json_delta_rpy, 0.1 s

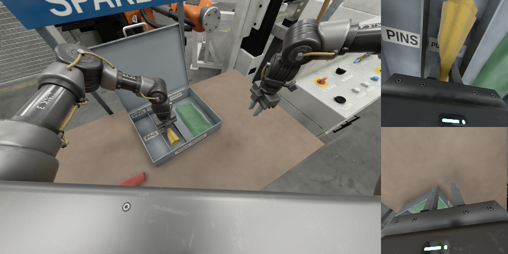R 501 -267 1041, 0 1 -100, -96 -29 -1, 30. L 502 147 848, 0 0 -100, 58 -81 0, 19. Base. Head 2 58. Camera 119 2 1495, 53 2 -85, 4 -100 0

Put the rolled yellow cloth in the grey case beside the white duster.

{"left": {"grip": 0.09}}
